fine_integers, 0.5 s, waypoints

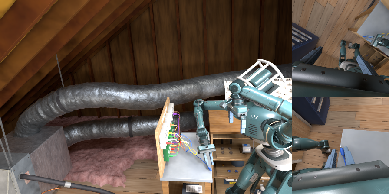R 373 -26 49, 0 58 -81, 100 0 0, 25. L 331 250 448, 0 0 -100, 0 -100 0, 110. Base. Camera 886 1316 1038, -10 -94 -32, -98 14 -11
37324,-2612,4883,-18644,-18623,-5967,2465,33109,25028,44820,31412,3,5,11000,0,0,0

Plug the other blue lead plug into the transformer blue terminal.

37703,-2474,1383,-17822,-19290,-5762,2465,33105,25032,44824,31410,5,4,11000,6,-2,0
